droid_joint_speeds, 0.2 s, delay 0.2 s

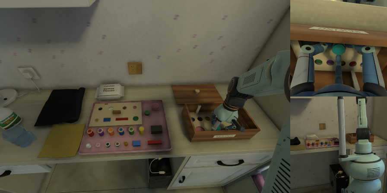R joints 22 20 108 4 46 -89, 390 -170 35, -7 1 -100, 42 91 -3, 44, tips 0 -30 146, 26 15 146, -26 15 146. Torso joints 208. Base. Head -3 46. Camera 57 206 617, 70 -3 -72, -5 -100 0

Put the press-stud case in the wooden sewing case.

[-0.04, -0.27, -0.06, -0.02, 0.33, 0.07, 0.62, 0.000, -0.039, 0.000, 0.032, 0.017, 0.000, -0.032, 0.018, 0.000, 0.000, 0.000, 0.000, 0.00, 0.00, 0.00]
